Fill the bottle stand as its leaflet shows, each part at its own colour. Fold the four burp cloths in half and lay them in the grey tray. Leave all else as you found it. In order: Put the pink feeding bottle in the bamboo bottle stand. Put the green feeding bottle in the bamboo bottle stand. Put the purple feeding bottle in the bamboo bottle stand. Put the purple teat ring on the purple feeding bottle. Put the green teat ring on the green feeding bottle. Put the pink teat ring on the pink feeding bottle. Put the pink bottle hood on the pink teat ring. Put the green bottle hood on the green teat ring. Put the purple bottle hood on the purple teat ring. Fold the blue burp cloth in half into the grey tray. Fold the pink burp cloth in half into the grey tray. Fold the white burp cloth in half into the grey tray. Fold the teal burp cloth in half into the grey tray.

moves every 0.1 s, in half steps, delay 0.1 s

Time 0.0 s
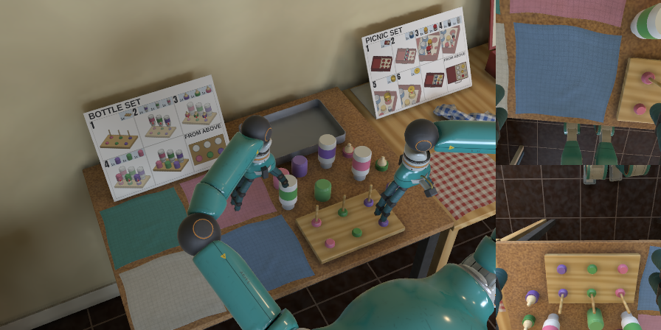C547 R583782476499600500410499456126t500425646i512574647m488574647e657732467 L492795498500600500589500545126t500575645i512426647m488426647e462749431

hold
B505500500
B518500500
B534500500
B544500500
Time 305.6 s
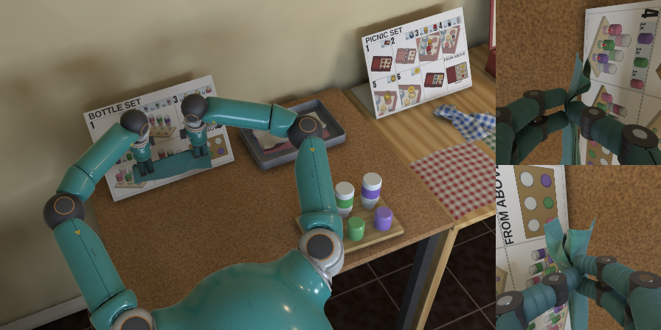C547 R445804551488595528538531413000t500495641i512504644m488503645e524760519 L406803536488595528462469587000t500498642i512482645m488485645e382754453

hold
hold
hold
hold
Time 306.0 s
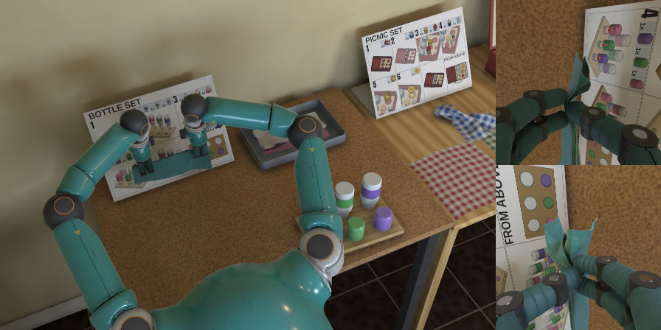C547 R445804551488595528538530412000t500495641i512504644m488503645e524760519 L406803536488595528462469587000t500498642i512482645m488485645e381754452

hold
L500500500
B500498500
B500495500
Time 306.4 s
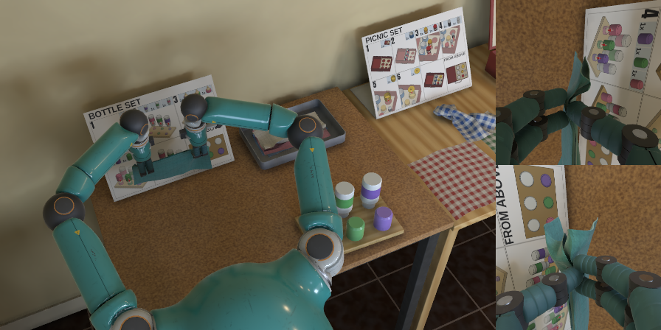C547 R445804551488595528538530412000t500495641i512504644m488503645e523760519 L406803536488595528462469587000t500498642i512482645m488485645e381754452

B500491500
R503500501501500502500 B500488500
B500486500
B500483500
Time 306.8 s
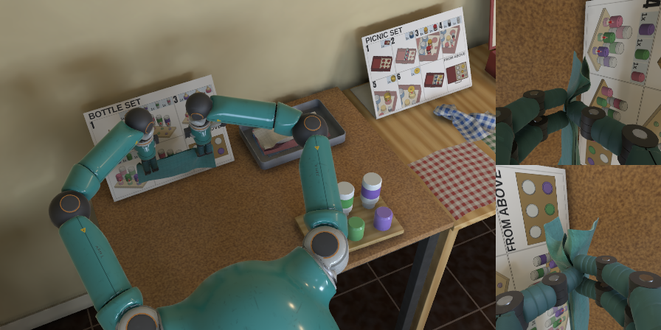C547 R448804552488595528537531413000t500495641i512504644m488503645e527760521 L410803538488595528462469587000t500498642i512482645m488485645e385754454

B500480500
B500477501
B500475501
B500473500
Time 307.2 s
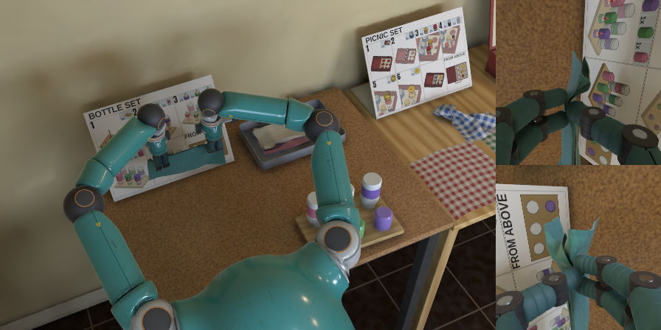C547 R456804556487595528538531413000t500495641i512504644m488503645e535760524 L418803542488595528462469587000t500498642i512482645m488485645e392754458

B500471500
B501469500
B501467500
B500466500
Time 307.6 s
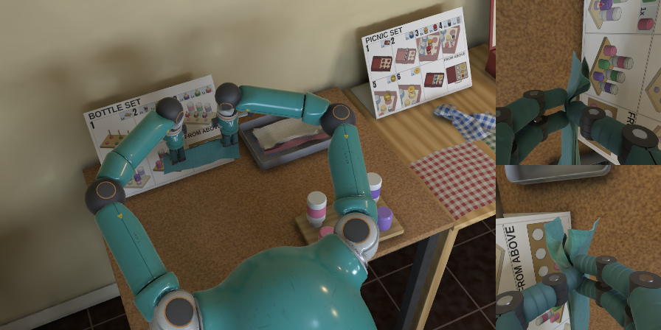C547 R468804562487595528538531413000t500495641i512504644m488503645e546760530 L429803548488595528462469587000t500498642i512482645m488485645e404754463

B500464501
B500463501
B500462501
B500462500
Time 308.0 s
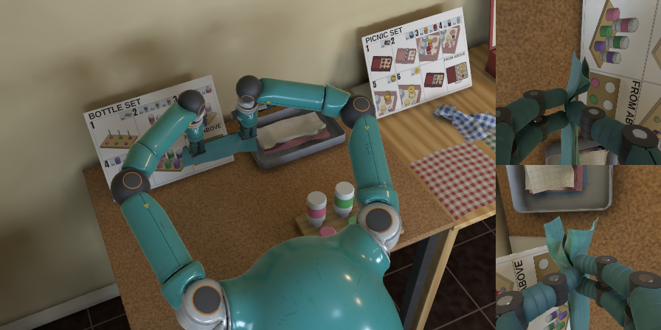C547 R482804569487595528538531413000t500495641i512504644m488503645e560760537 L443803555488595528462469587000t500498642i512482645m488485645e417754470

B500461500
B500461500
B500461501
B501461501
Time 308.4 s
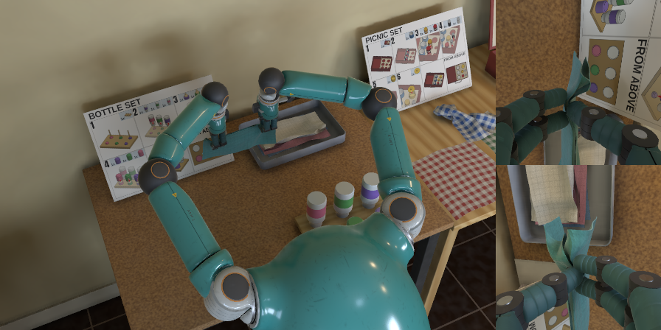C547 R497804577487595528538531413000t500495641i512504644m488503645e575760545 L459803562488595528462469587000t500498642i512482645m488485645e433754478

B501461500
B500462500
B500463500
B500465501
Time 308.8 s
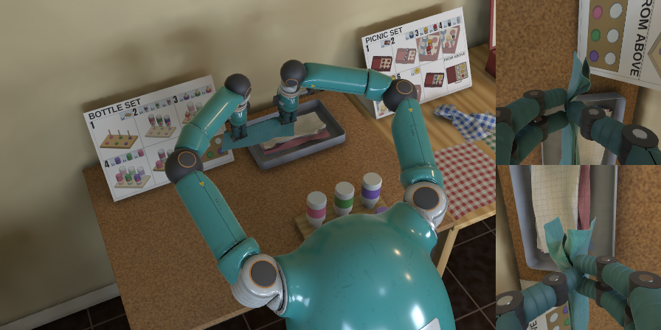C547 R512804585487595528538531413000t500495641i512504644m488503645e590760552 L474803570488595528462469587000t500498642i512482645m488485645e448754485

B500466501
B500467500
B500469500
B500471500
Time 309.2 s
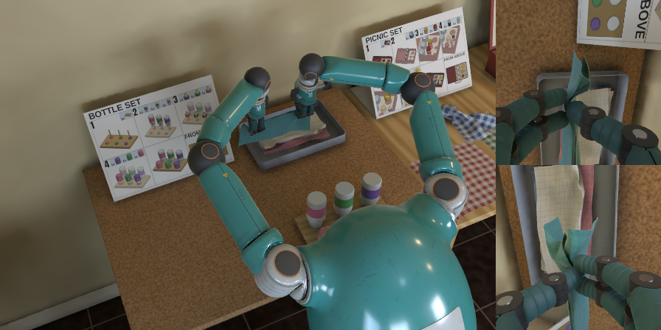C547 R525804591487595528538531413000t500495641i512504644m488503645e603760559 L487803576488595528462469587000t500498642i512482645m488485645e461754492

B500473500
B500476500
B500478501
B501481501
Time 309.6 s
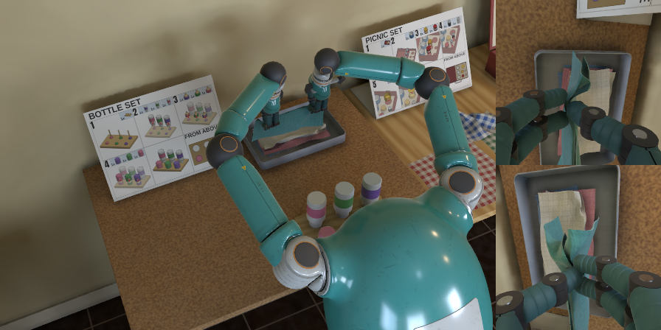C547 R536804596487595528538531413000t500495641i512504644m488503645e614760565 L497803582488595528462469587000t500498642i512482645m488485645e472754497

B501483500
B500486500
B500489500
B500492500
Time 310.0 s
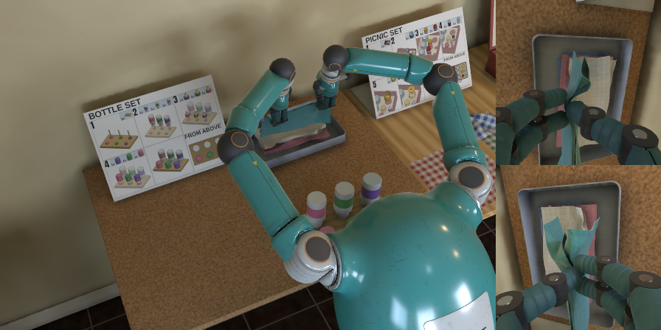C547 R542804599487595528538531413000t500495641i512504644m488503645e621760568 L503803585488595528462469587000t500498642i512482645m488485645e479754500

B500495500
hold
hold
hold
